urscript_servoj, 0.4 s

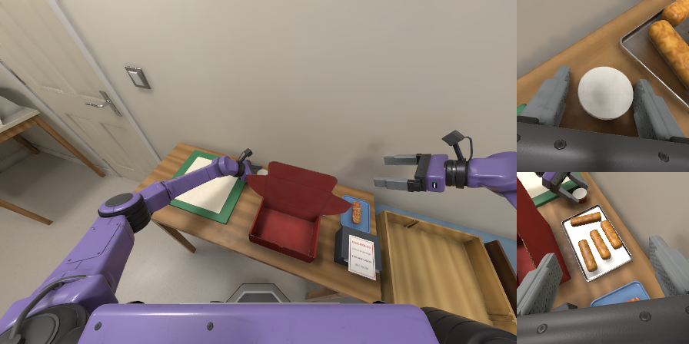R joints 104 110 83 119 110 67 -69, 442 -370 274, 52 63 -57, 78 -63 0, 94. L joints 63 25 93 67 109 34 -67, 624 -20 26, 28 -77 -57, -94 -34 0, 68. Torso joints 817. Base. Head 0 52. Camera 126 0 666, 62 0 -78, 0 -100 0
servoj([1.8111, 1.9192, 1.4445, 2.0853, 1.9199, 1.1745, -1.2080]) # right
rq_move(0) # right
servoj([1.1068, 0.4314, 1.6281, 1.1611, 1.8972, 0.5968, -1.1735]) # left
rq_move(71) # left
set_torso([0.817])
set_base([0.000, 0.000, 0.0000])
set_head([0.0002, 0.9011])

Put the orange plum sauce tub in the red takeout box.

servoj([1.1012, 0.4296, 1.6309, 1.1557, 1.8992, 0.5974, -1.1815]) # left
rq_move(88) # left
set_base([0.000, 0.000, 0.0004])
